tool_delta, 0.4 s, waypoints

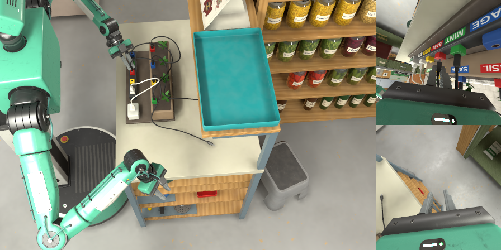R -105 1446 500, 41 89 -21, -44 -1 -90, 28. L -292 1560 1169, 46 62 -64, 81 1 59, 11. Base. Camera 1649, -1 88 48, 100 1 0

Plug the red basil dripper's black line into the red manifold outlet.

R500500500500500500500 L512499511500507500489 B500500500
